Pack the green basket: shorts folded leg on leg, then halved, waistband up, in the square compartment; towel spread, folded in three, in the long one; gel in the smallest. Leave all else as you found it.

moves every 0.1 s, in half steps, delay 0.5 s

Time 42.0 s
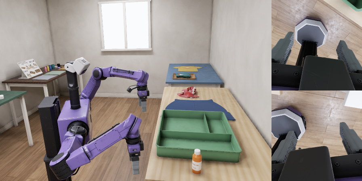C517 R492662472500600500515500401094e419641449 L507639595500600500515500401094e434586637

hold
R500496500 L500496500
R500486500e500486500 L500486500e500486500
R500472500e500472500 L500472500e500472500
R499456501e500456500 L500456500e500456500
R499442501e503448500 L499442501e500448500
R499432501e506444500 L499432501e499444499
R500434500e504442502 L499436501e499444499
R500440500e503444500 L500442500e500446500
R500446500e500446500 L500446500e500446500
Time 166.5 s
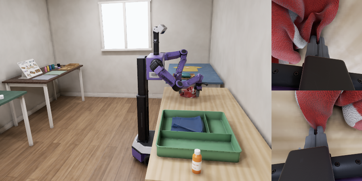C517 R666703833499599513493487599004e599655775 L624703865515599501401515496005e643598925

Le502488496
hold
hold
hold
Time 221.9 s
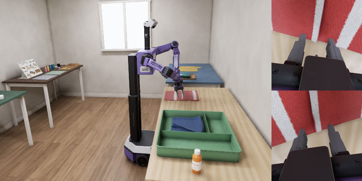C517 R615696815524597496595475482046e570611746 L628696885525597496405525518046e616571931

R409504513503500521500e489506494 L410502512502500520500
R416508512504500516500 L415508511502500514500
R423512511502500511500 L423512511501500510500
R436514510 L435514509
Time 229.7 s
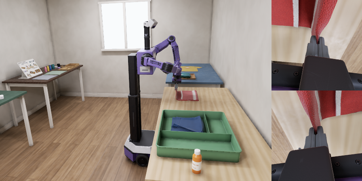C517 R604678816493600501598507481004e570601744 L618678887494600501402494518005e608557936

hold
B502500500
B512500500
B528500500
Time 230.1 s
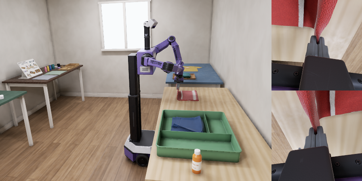C517 R607676816491600502598509481004e571600745 L621676886492600502402492518005e608558937

R504502499500500503500 B542500500
L511506498501500504500 B546500501
B539500501
B524500500
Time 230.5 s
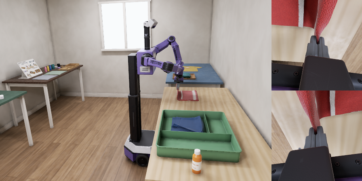C517 R607676816492600502598509481004e571600744 L621676886492600501402492518005e608558937

hold
hold
hold
hold
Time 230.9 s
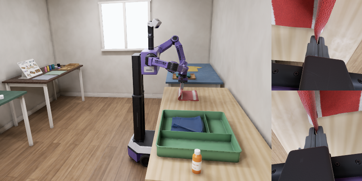C517 R621676813491600502598509481004e585600742 L634676884492600501402492518005e622558935

hold
hold
hold
hold
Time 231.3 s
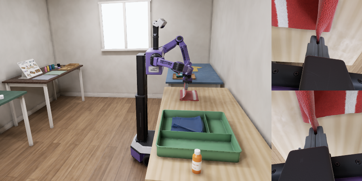C517 R629677812490599502598510481004e591599741 L642677882490600502402490518005e628558934

hold
hold
L503502500
hold
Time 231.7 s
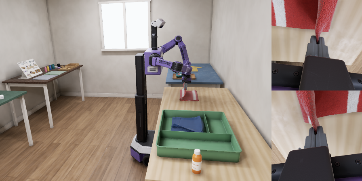C517 R627677812491600502598510481004e591600741 L641677882491600502402491518005e628558934

L500500500
hold
R501502501500500503500 L503502500500500503500
R510510499502498509500 L510510499502500509500
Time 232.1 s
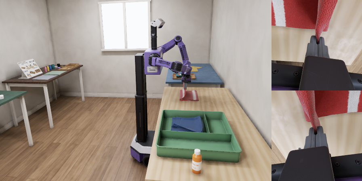C517 R626676812491600502598509481004e591600741 L640676883491600502402491518005e628558934

R520520498504498516500 L521520497502500517500
R530530497505498523500 L530530497503500524500
R534538496504500528500 L534536496504500528500
R537542496504500531500 L536542497506500533500
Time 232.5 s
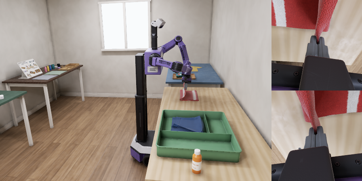C517 R627676812491600502598509481004e591600741 L640676883491600502402491518005e628558934

R537546496506500533500 L536546497506500533500
R537550496507500534500 L536550497507500534500
R537552496507500534500e537544564 L537552496507500534500
R537554496506500536500e538550577 L537554496506500536500
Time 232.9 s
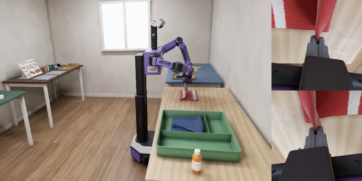C517 R629679812484599503597516482004e593601743 L643679882484599503403484518005e631563933

R536552497507500534500e533554584 L536554497504500534500
R533550497506502533500 L533552497504500531500
R528546498506502527500 L528546498506500527500
R524540497503500521500 L524540497505500523500
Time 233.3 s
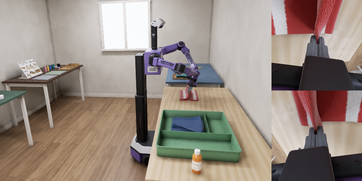C517 R635685811468595506593533483004e599606751 L648685882468595506407467518005e636576929

R519532497502500517500 L519530497503500519500
R513522496501500513500 L513522496
R506510497501500507512 L506510500501500507512
R497498500 L499500501
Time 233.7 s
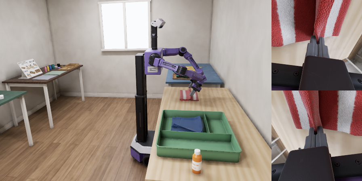C517 R641695810447584510583554485004e605614765 L655695881447584510417446516005e639593920

R490490501500500500523 L491492502500500500513
R487488501499500496500 L487488501500500497500
R492490500497500494500 L491488502499500493500
R500494500498500489500 L500492500498500489500
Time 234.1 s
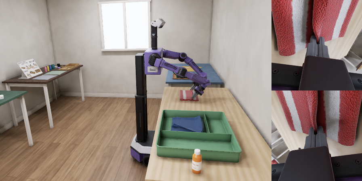C517 R645701810438578512576563486004e608621779 L658701880438578511424437515005e638607911

R511496498498500483500 L511496498498500483500
R519500497495500477500 L520500495495500477500
R526500495496500472500 L526502495496500472500
R530500494494500467500e492486461 L530500494494500467500
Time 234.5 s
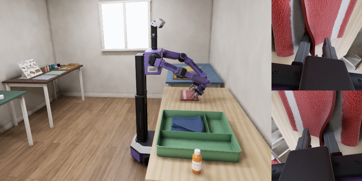C517 R644701810437577512575564486030e608620778 L658701881437577512425436515030e638606911

R533498494494500464500 L531498496493500466500
R531496496494500464500 L531496496493500466500e500460530
R530488494494500464504 L528488496493500466504
R526480495494500464500 L527478494494498464500
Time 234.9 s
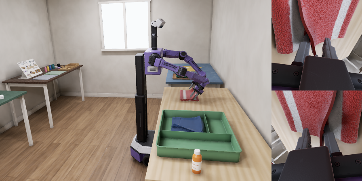C517 R645700810442581511580559485030e608617772 L658700881442581511421441515030e639601914

R521468497494500464506 L523466495493500463506
R517456498493500466500 L519456497493500463500
R511458498496500472500 L511458498494500470500
R507470499497500481500 L504470499
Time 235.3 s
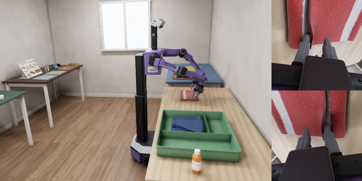C517 R650700809461592507590540483030e606615766 L664700880460591508410459517030e639594918

hold
hold
R500500500
hold
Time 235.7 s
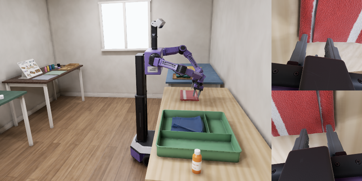C517 R654695808480598504596520482039e604609759 L668695879480598504404480518040e638584922

hold
hold
R500500500 L500500500
Le501512513
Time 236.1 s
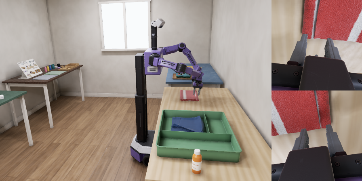C517 R655692808488599502598512482039e602606756 L668691879488599502402488518040e637578924

Le502530531
Le499544550
L499500501e498558557
Le495560554
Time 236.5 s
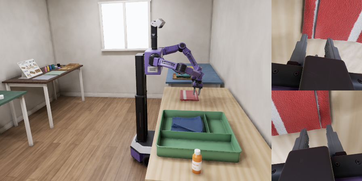C517 R655691808488599502598512482039e602606756 L668691879488599502402487518040e637578924

Le492564551
Re500500500 Le488568546
Le485572543
R500500500500500500526 L500500500500500500526e484572536
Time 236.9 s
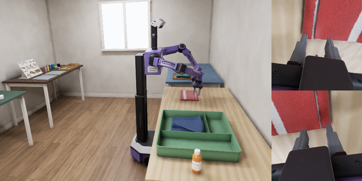C517 R655692808488599502598512482039e602606756 L669692878487599502403487518040e637582928

R499500501500496500500 L495498494499494499500e486552526
R499500501501488499500 L485494484499488496500e492524515
R499498501502478496500 L470488468497476494500e497500508
R497498500503466494500 L455484451496466493500e500492503
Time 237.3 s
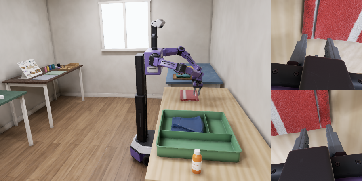C517 R655692808488599502598512482039e602606756 L668692879487599502403487518040e636592937

R497496500505460493500e489510488 L447480443495458494500
R497496500505456493500 L443480438495456494500
R496498501506456492500 L445480440496456493500
R499498501507456493500 L445482437496456493500
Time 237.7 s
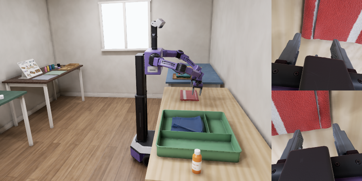C517 R655692808488599502598512484065e602606756 L668691878488599501402488516066e634601942

R499498501507456493500 L446484435496454493500
R497498500506456495500 L449486436498454491500e511484468
R497498500506456495500e491508490 L450488437498454491500
R497498503507454496500 L450490437498456491500
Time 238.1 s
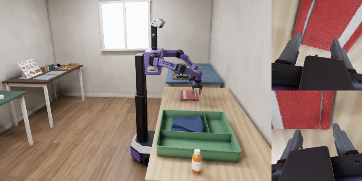C517 R655691808491600502599509505065e601607754 L660688869492600497400492495066e634600942

R497498503507454496500 L452492439498456491500
R497496503509454498500 L453494437500456492500
R497496500509456498500e489510491 L455498436500454492500
R497496500509456498500 L455500436500454492500e509492421
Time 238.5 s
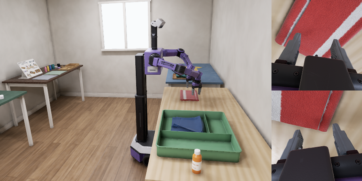C517 R654691808494600504596505528065e599608752 L652686860497600494404496472066e636596937

R497498500509456498500 L455504436500454492500e505496420
R497498503509456498500 L457504436502454490500e501498415
R497498503510456499500 L460506436502456490500
R497498503510456499500 L460508436503456492500
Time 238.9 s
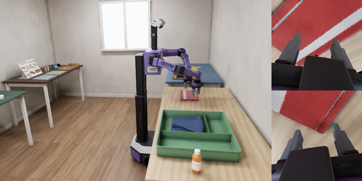C517 R654690809495600507584500555065e598609751 L643684848505600493416501446066e638594928

R497498500508454500500 L460512436503456492500
R499498501508454500500 L462512435503456492500e479504403
R499498501510454502500e500504503 L462514435503456492500e473514405
R497498503510456502500e500512506 L465514435505456493500e470526414
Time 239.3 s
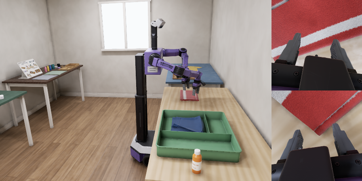C517 R653690809494599511567496574065e597611750 L635685838512599496433505426066e639593914

R497496503508460503500 L468512442503460494500e468526421
R497498503506468503500 L475512452503468494500e471520439
R499498501504478502500 L483508470502480496500
L492504486501490499500
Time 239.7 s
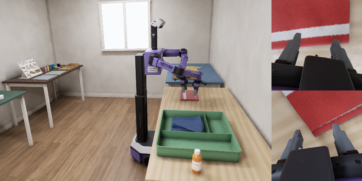C517 R653690809491599514545491589065e596612749 L629686827517599502454510412066e637592898

hold
hold
hold
R499510501 L500510500
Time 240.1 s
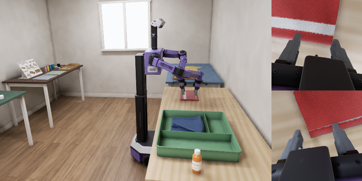C517 R653689809486598516523487596065e596613751 L623689817519598509477514404066e631596884

R499520501 L500520500
R497536503 L500536500499500499500
R500546503 L500546500497500500500
R498554504497500500500 L499554501e493538495
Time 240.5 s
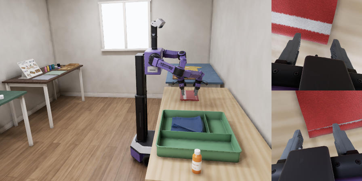C517 R653689809485597517518486597065e597613751 L622689815519597511482514403066e630597881

R498556504 L500554500e493540498
R498548504 L499548501
R499538501 L499538501497500500500
R499522501 L499522499
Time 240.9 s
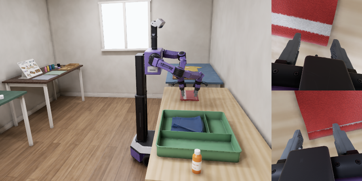C517 R652693810485597517518486597065e597614751 L622693815520597510482514403066e630598881

hold
hold
hold
hold
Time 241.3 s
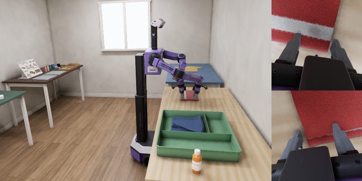C517 R652701810485598515518487597065e597618754 L622701815519598510481513403066e628604880

R500502500 L501502501
R499506501 L501504501
R499508501 L501506501
R499508501
R499508501 L500506500
R499508501 L500506500
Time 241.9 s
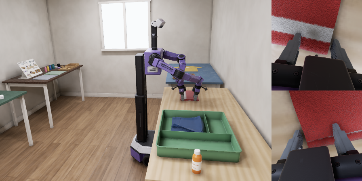C517 R652704810485598515518487597065e597619755 L622704815519598509481512403066e628606880

R497508503 L501508501
R499508501 L501506501
L501506501
hold
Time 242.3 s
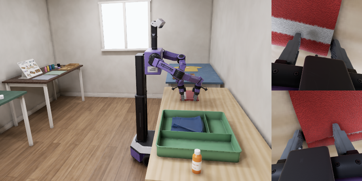C517 R652705810485598516518487597065e597620755 L622704815519598509481512403066e628606880

L501506501
hold
hold
hold
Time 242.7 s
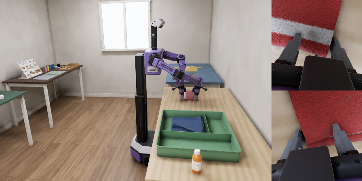C517 R652705810486598515518488598065e597620756 L622705815520598509481512403066e628607880

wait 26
R498508504501500501493 L501506501503500500493
R498508507 L501506504
R500508508504500502493 L501506507503498500493
R500506511 L502508511503498500500
R502506511506500500492 L502506511503498500493
R502506514506500500500 L505506514504500499500
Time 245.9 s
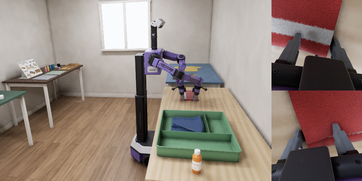C517 R652705810486598515518488598065e598620756 L622705815519598508481512403065e628607880

R502506514506500500494 L504504513506500500493
R502506514507500499500 L505506514507500499500
R502504511507500499492 L504506513507500499493
R502504514510500499500 L504504513509500498500
